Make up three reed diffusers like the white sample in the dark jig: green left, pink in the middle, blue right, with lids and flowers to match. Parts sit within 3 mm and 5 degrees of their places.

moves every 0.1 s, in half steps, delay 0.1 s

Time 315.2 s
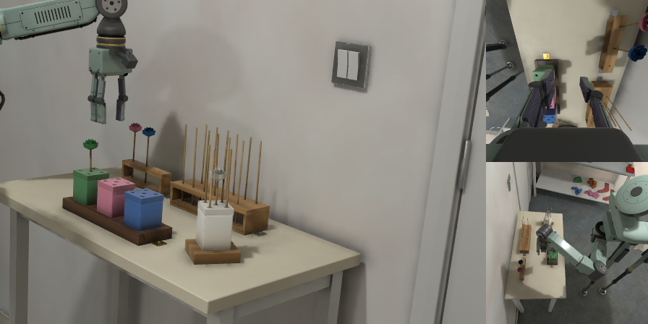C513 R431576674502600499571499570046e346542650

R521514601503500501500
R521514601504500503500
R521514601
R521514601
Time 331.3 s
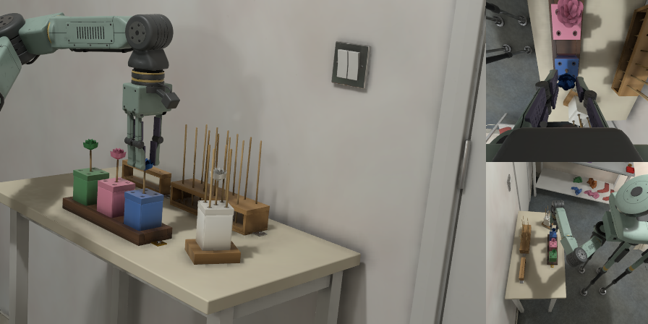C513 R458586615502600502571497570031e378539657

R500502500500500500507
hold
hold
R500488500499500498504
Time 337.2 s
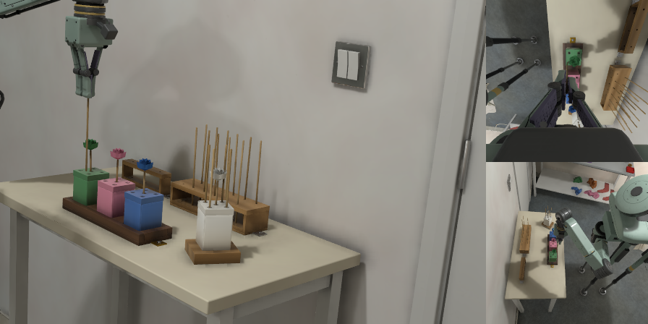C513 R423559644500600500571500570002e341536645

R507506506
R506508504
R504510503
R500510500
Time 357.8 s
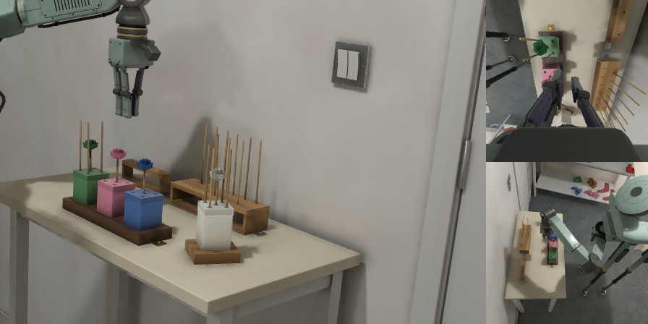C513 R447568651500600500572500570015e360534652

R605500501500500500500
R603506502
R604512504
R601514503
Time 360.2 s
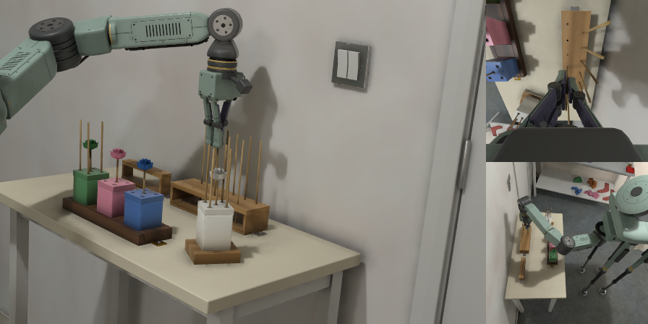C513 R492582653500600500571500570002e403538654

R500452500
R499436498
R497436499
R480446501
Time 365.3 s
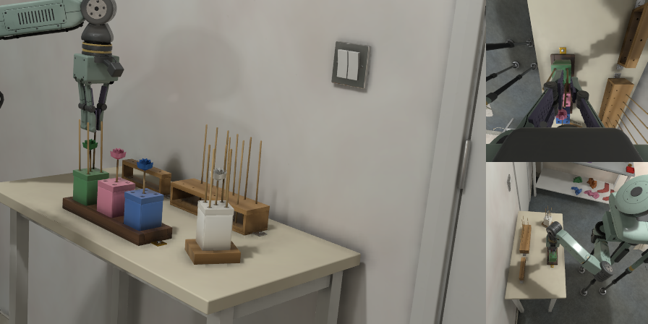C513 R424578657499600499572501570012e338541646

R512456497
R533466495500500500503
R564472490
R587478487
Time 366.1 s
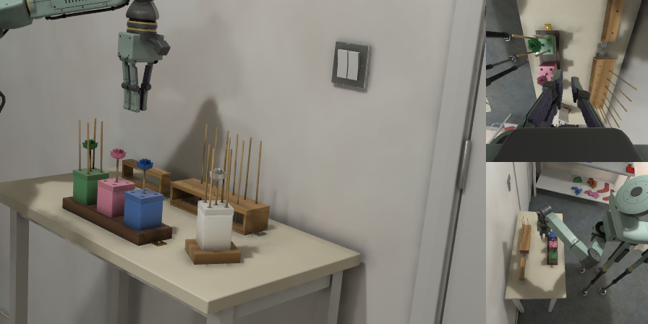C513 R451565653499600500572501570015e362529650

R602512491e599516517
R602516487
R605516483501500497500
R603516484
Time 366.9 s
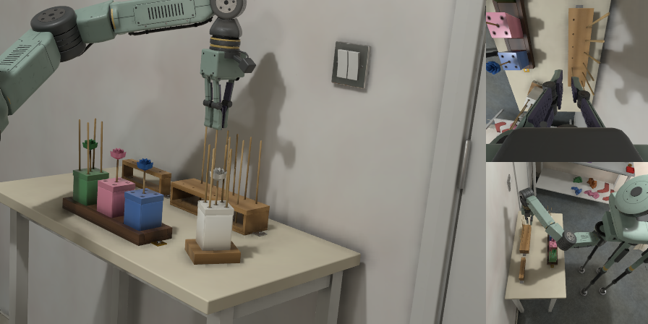C513 R496571646499600500572501570015e409533649

R517508499
hold
R500502500
hold
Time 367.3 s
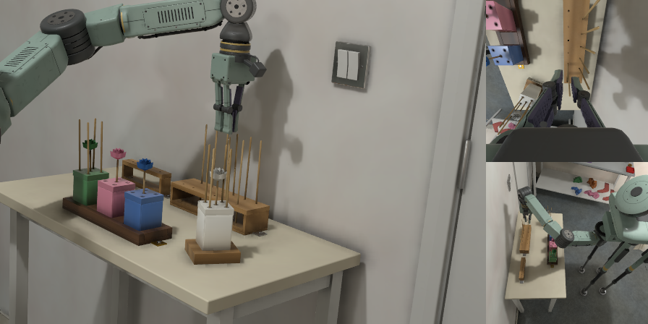C513 R498572646500600500572500570015e411533649

hold
R500520500
R500540500
R501546502
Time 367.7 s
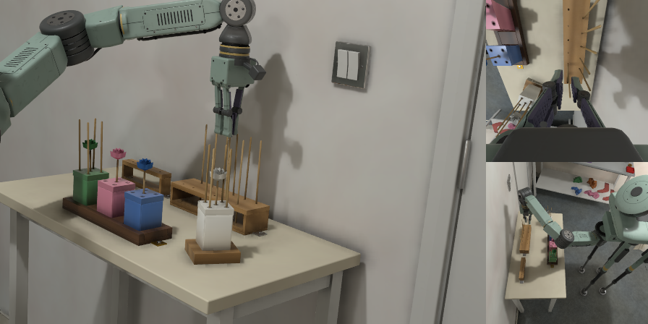C513 R498575646500600500572500570015e410534649

R501538502500500500485
R500524500
R500512500
hold
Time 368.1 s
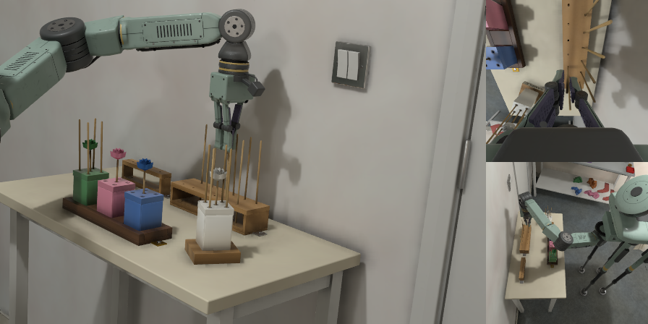C513 R498582646500600500572500570006e410538651

hold
hold
hold
R500476500
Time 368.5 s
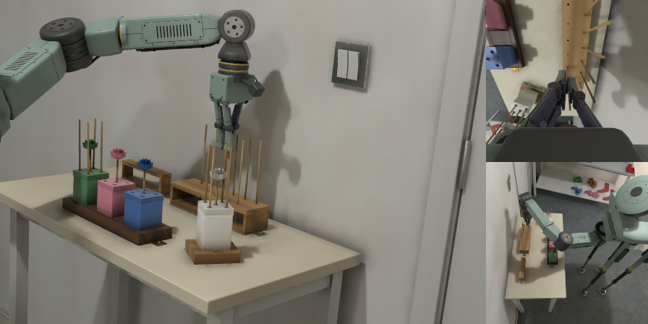C513 R498582646500600500572500570003e409538651

R500452500
R499438498
R497436499
R484446494
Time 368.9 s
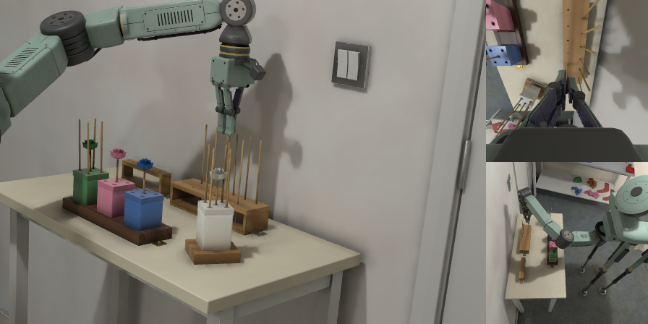C513 R498570646500600500572500570003e411533648

R464462486
R441470477
R421468469
R414468459
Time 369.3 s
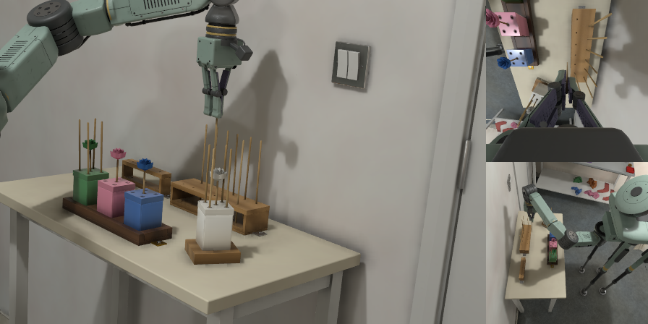C513 R486562641500600501572499570002e400528649

R412468451e433500512
R417472446e443506511
R418478448e443498505
R412486455
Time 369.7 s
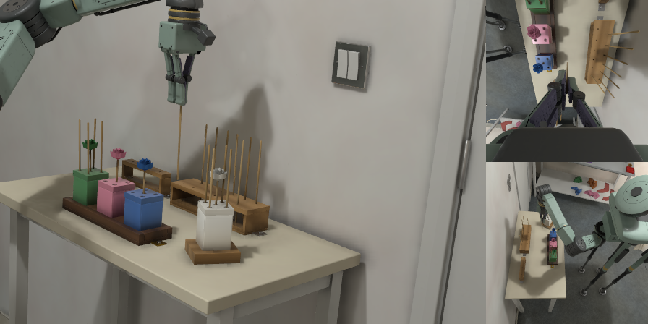C513 R470556632501600501572499570002e389527651

R406496470
R402508485
R406514498e410516496
R424516503e421512491
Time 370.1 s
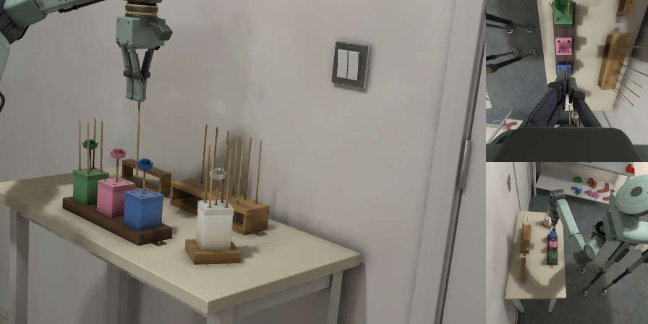C513 R449556626500600501572499570002e372529651

R448514503
R472512502
hold
R500502500
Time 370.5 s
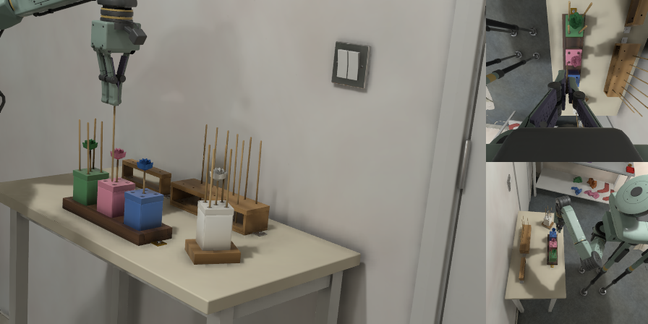C513 R439559627500600500572500570002e359532650

hold
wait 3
R503500501
R504502505
R507506506
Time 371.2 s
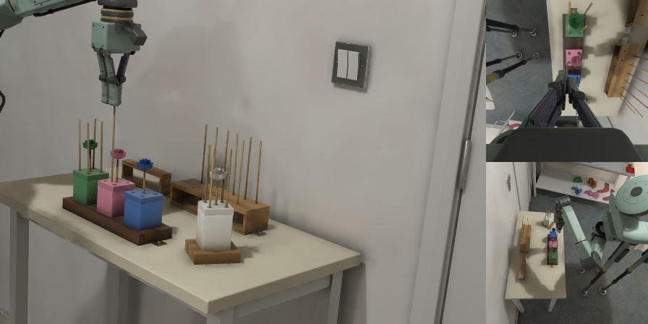C513 R440559627500600500572500570002e359532650

R507508506
R504508503
R501510502
R500510500
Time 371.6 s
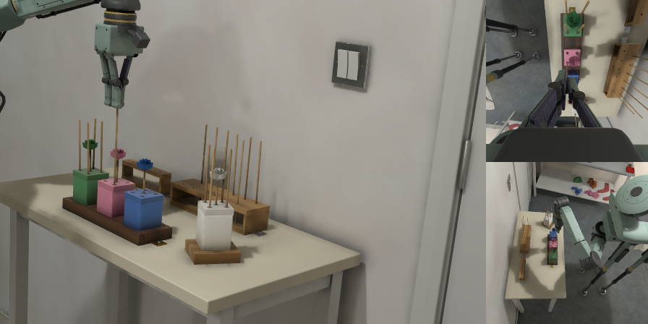C513 R441560628500600500572501570002e360532651

hold
hold
hold
R498532501
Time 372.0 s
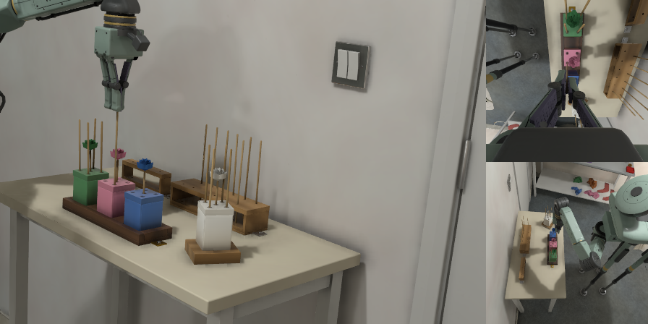C513 R441562628500600500572500570002e360533651

R498564501
R501576502499500498500
R501568502
R500546500
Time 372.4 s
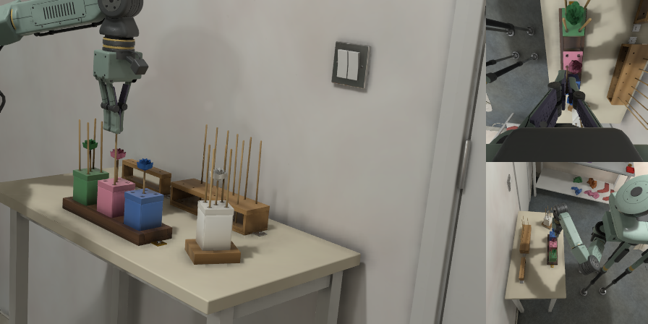C513 R441575628500600500572500570002e358538653

R500526500
hold
R498502501
R500502500
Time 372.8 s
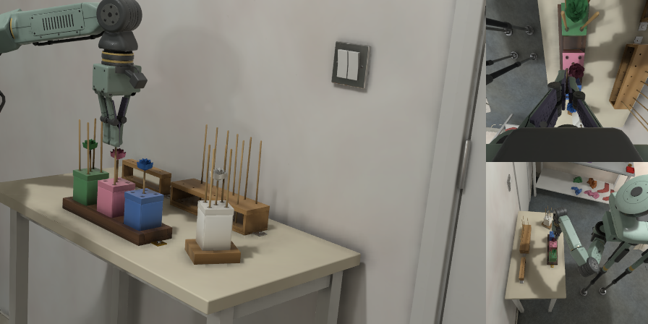C513 R441580628501600500572500570002e357542654

hold
R500502500500500500510
R500502500500500500506
hold
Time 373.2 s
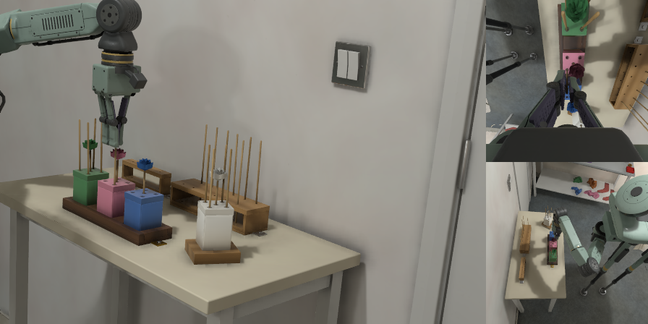C513 R441580628501600500572500570009e357542654

hold
R500496500
R500476500
R500456500
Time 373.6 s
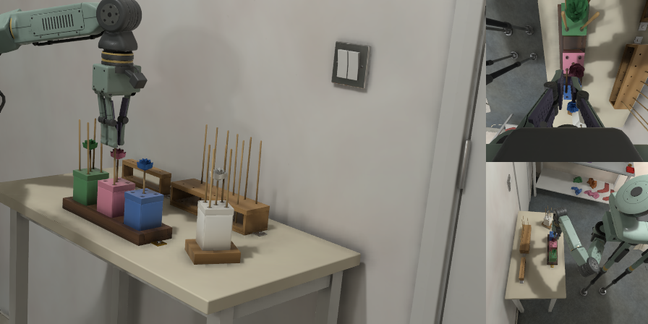C513 R441579628500600500572500570012e357542654

R510452502500500500503
R524462504
R552472511
R579480518
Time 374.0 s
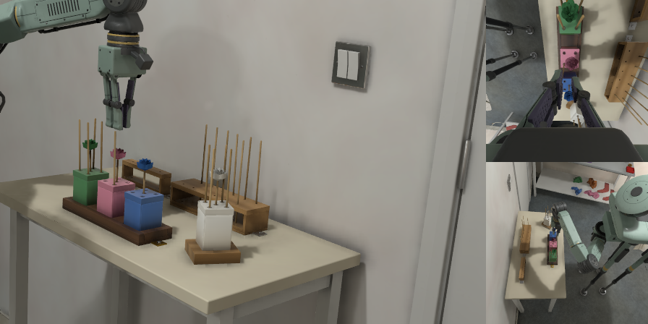C513 R447569629500600500572500570015e364536654

R598486520
R605488521
R606496518
R604504519502500499500
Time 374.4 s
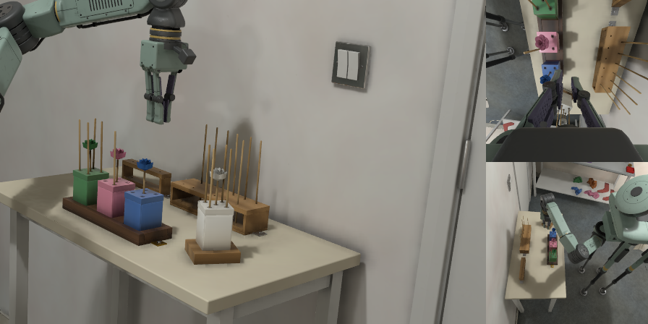C513 R466567633500600499572501570015e379533654

R604510519
R607512520
R608514522
R603516522
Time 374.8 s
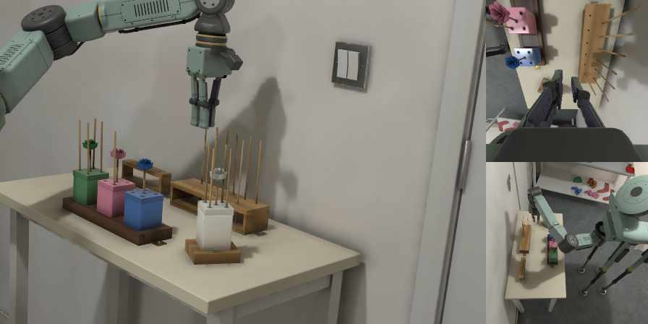C513 R492569638499600499572501570015e406533650

R581514517
R559512512
R532510507
R511508504
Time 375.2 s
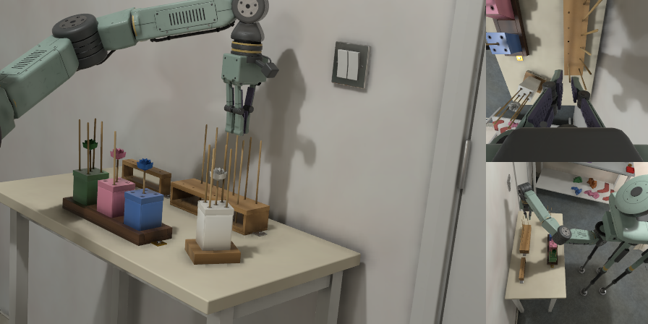C513 R505571640499600499572501570015e417535647

hold
hold
hold
R500520500
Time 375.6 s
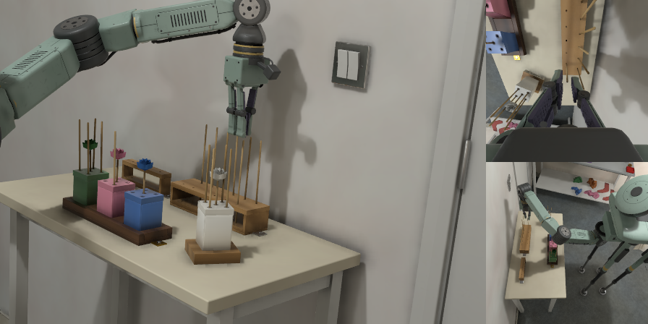C513 R505572641500600500572500570015e418536646

R500538500
R503546501
R503542501500500500485
R501524502
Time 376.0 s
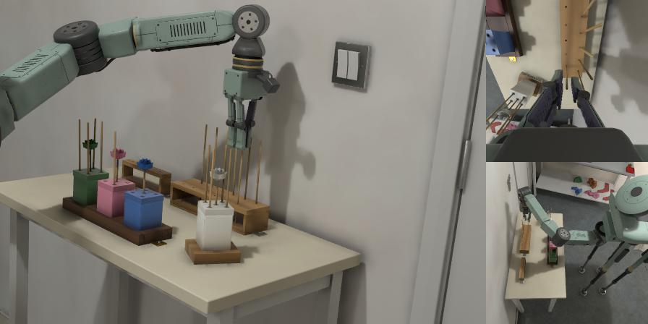C513 R505581641500600500572500570015e418539649

R500508500
hold
hold
hold
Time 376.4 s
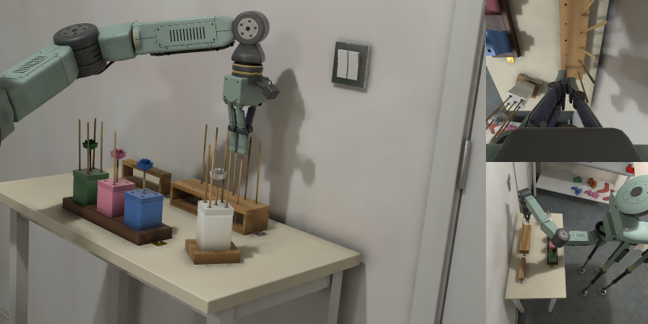C513 R505582641500600500572500570003e417540649

hold
hold
R500476500
R500448500
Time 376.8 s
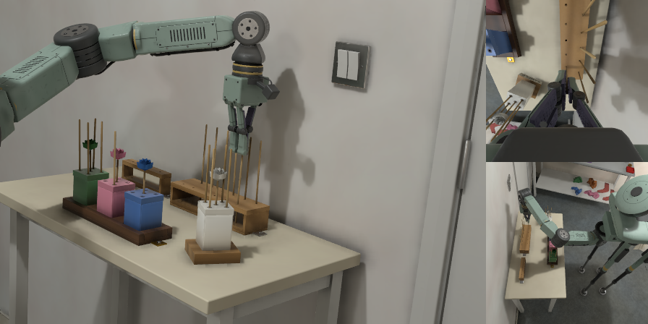C513 R505580641500600500571500570003e418539648

R500434500
R496432500
R477444502
R452452507
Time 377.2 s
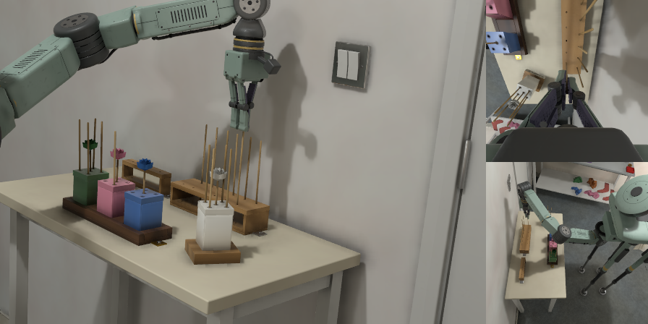C513 R504567641500600500572500570002e419534646

R425460509
R407464509
R397468507
R396474505
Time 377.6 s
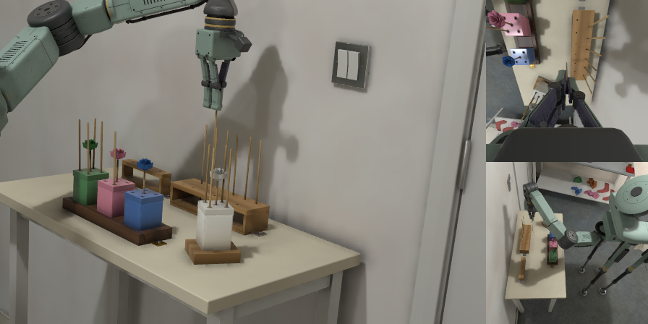C513 R487559643501600501572499570002e405529649

R396478505
R395480503
R394484500499500503500
R391486499
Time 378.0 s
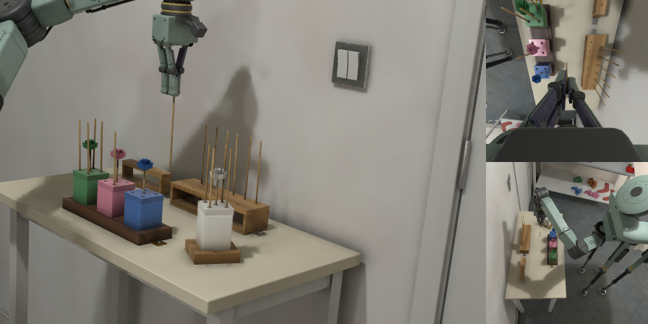C513 R461553643501600501572499570002e378528651

R393490493e405506492
R394496486
R409508472
R427520459
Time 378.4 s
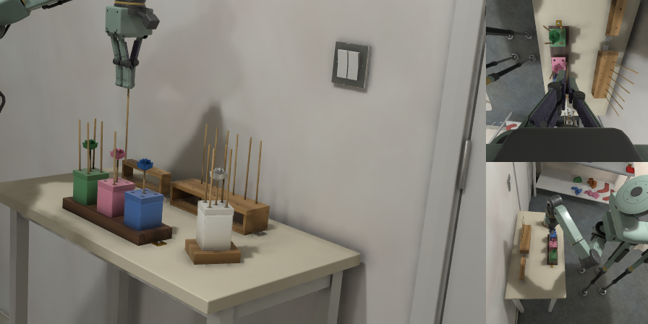C513 R439553640501600501572499570002e358531649

R462528456
R486532462
R499524479
R502510495
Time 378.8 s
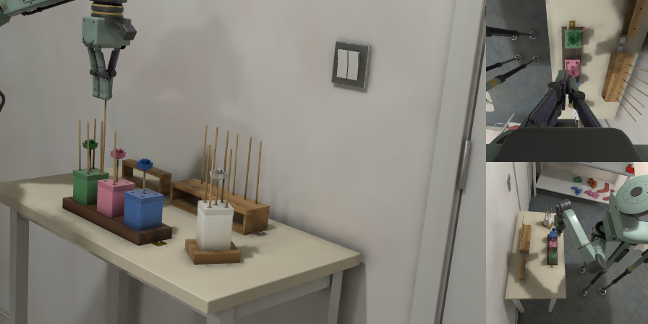C513 R434558633500600501572500570002e353533649

hold
hold
R500500500
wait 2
R501502502
R504504505
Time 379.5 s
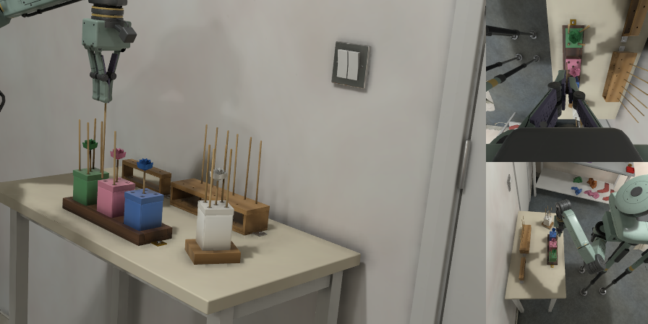C513 R434559633500600500572500570002e353533649

R507504506
R507506506
R506508504
R503510501
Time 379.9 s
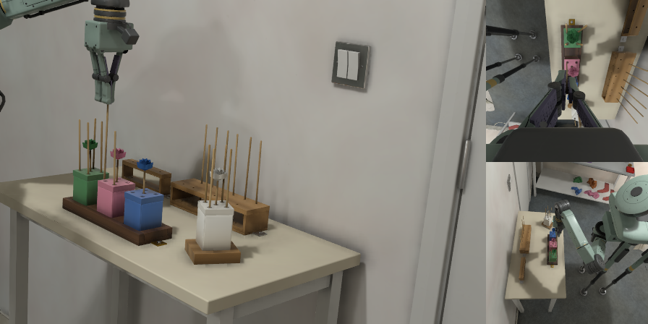C513 R435560634500600500572500570002e353534650

R500510500
hold
R500502500
hold
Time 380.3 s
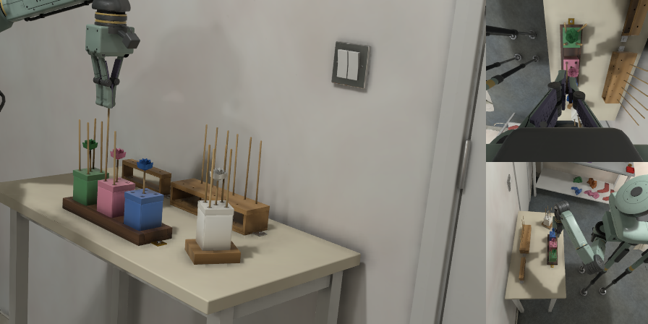C513 R435561634500600500572500570002e353535650

hold
R499532498
R499566498502500499500
R498576501
R498568501e485526505
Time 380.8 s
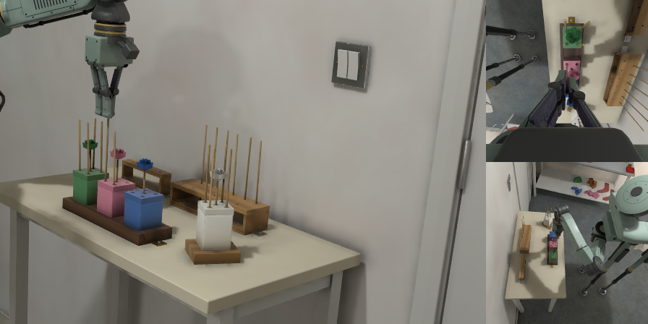C513 R435571634500600501572499570002e351540652

R499548498
R499526498
R500510500
hold
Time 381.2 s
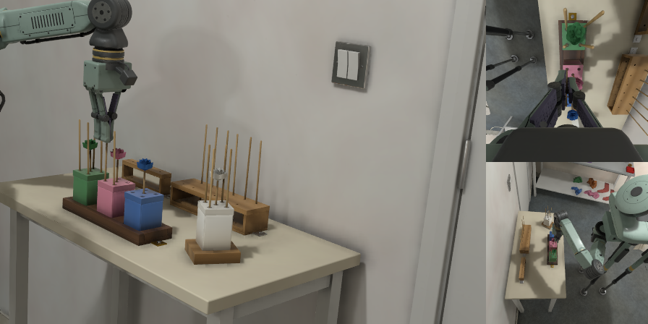C513 R435580633500600501572499570003e350542652

hold
R500502500500500500510
R500502500500500500506
hold
hold
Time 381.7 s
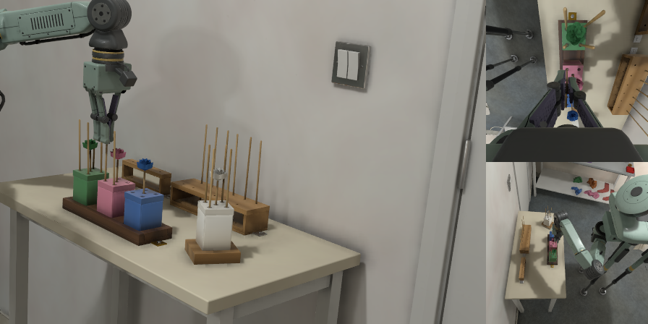C513 R435580634500600501572499570011e350543652

R500486500
R500464500
R504452503
R511456508
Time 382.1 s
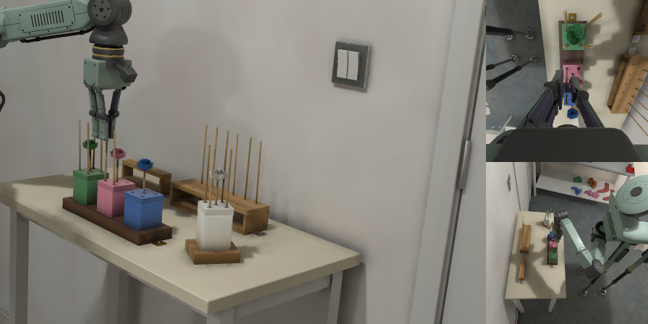C513 R435575634500600501571499570012e351540652

R527466525500500500503
R551474547
R568480563
R576486568
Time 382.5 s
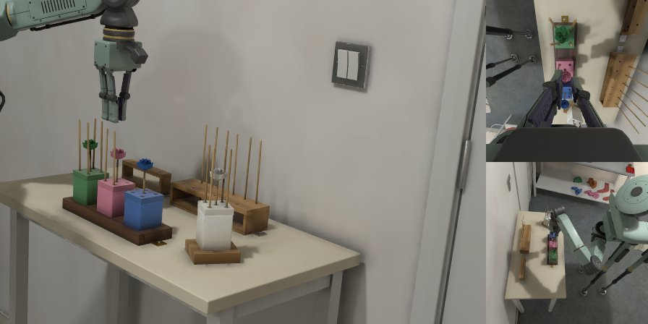C513 R441568639500600501572499570015e357537652

R580492570500500500500
R579504569
R583512571
R583514571
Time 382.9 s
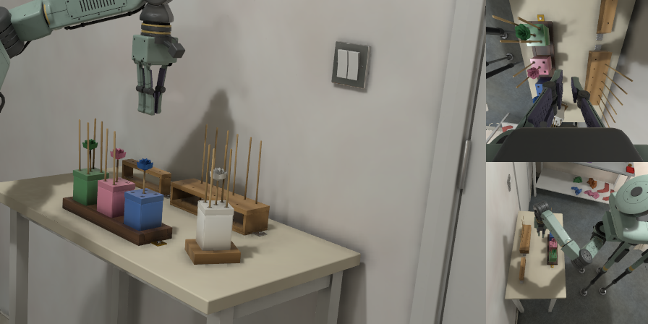C513 R458567654500600500571501570015e373536655

R580514570
R580516570
R571514561502500499500
R556514549
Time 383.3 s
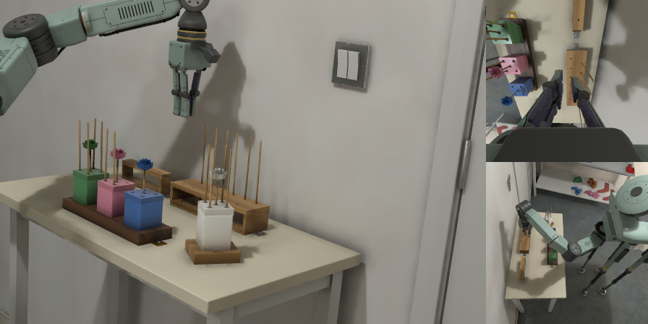C513 R478570671499600499571501570015e396539655

R534512530
R515508513
hold
hold
